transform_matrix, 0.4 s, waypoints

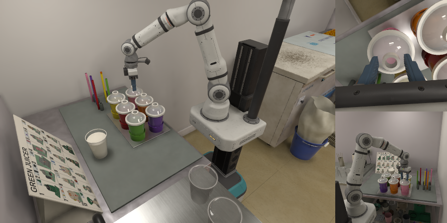R 414 -309 177, 0 0 -100, 31 95 0, 46. Base. Camera 803 656 757, -43 -68 -59, -84 54 1
matrix: -0.951 0.309 -0.002 0.414 0.309 0.951 0.002 -0.309 0.002 0.001 -1.000 0.177; gripper: 0.046
base: 0.000 0.000 0.000

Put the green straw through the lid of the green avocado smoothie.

matrix: -0.951 0.309 0.000 0.419 0.309 0.951 0.000 -0.314 0.000 0.000 -1.000 0.205
